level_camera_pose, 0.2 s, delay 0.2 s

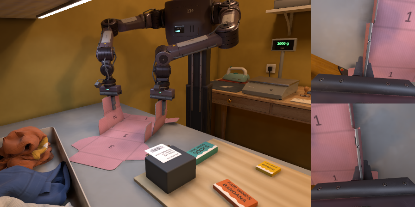R -246 349 1111, 4 100 -2, -92 5 39, 2. L 18 350 1000, -4 100 2, -92 -4 39, 2. Base. Camera 442, -1 29 96, 100 4 0
R438587528504600498408505539002 L505588500496600502408496539002 B500500500

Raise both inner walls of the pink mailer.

R440587527505600498408505538000 L503587501495600502408495538000
